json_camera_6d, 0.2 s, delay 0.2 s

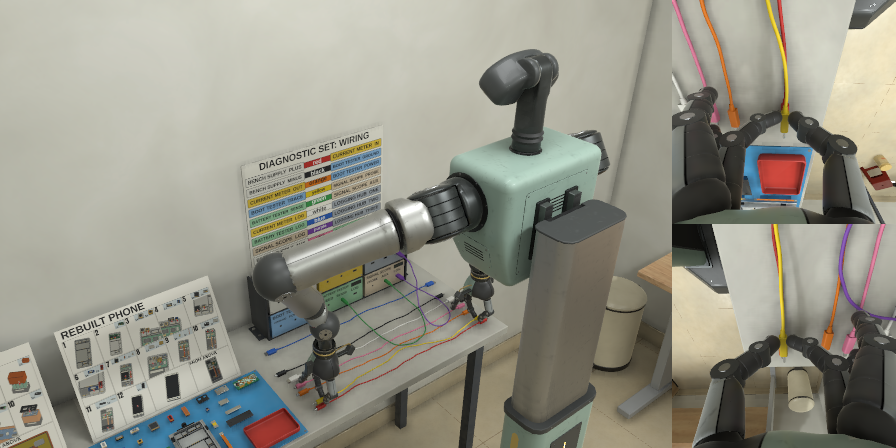R 436 281 2002, 5 85 53, -62 -39 68, 6, tips 0 -13 144, 23 78 145, 0 10 146, -23 85 143. L -32 455 1726, -2 87 49, 52 43 -74, 5, tips 0 14 145, 23 -77 145, 0 -10 146, -23 -83 143. Base. Camera 1299, -3 -86 -50
{"right": {"position": [0.436, 0.281, 2.002], "rotation": [-0.781, 0.362, -0.508, -0.622, -0.387, 0.681], "gripper": 0.006, "thumb": [0.000, -0.013, 0.144], "index": [0.023, 0.078, 0.145], "middle": [0.000, 0.010, 0.146], "ring": [-0.023, 0.085, 0.143]}, "left": {"position": [-0.032, 0.455, 1.726], "rotation": [0.851, -0.247, 0.464, 0.525, 0.428, -0.736], "gripper": 0.005, "thumb": [0.000, 0.014, 0.145], "index": [0.023, -0.077, 0.145], "middle": [0.000, -0.010, 0.146], "ring": [-0.023, -0.083, 0.143]}, "base": [0.000, 0.000, 0.000]}

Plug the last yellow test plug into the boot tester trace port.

{"right": {"position": [0.436, 0.281, 2.002], "rotation": [-0.782, 0.362, -0.508, -0.622, -0.387, 0.681], "gripper": 0.000, "thumb": [0.000, -0.008, 0.143], "index": [0.023, 0.078, 0.145], "middle": [0.000, 0.001, 0.143], "ring": [-0.023, 0.089, 0.139]}, "left": {"position": [-0.033, 0.462, 1.729], "rotation": [0.851, -0.225, 0.474, 0.524, 0.411, -0.746], "gripper": 0.000, "thumb": [0.000, 0.008, 0.143], "index": [0.023, -0.080, 0.144], "middle": [0.000, -0.002, 0.143], "ring": [-0.023, -0.090, 0.139]}, "base": [0.000, 0.000, 0.000]}
